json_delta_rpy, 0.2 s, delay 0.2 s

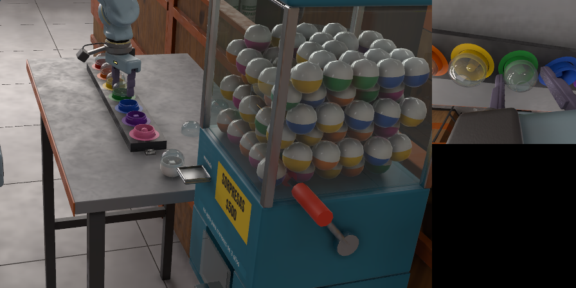R 492 203 49, 0 0 -100, 34 -94 0, 57. Base. Camera 111 -1442 703, 34 83 -43, 94 -34 8

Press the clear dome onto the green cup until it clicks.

{"arm": {"position": {"x": -0.2, "y": 1.0, "z": 0.0}}}
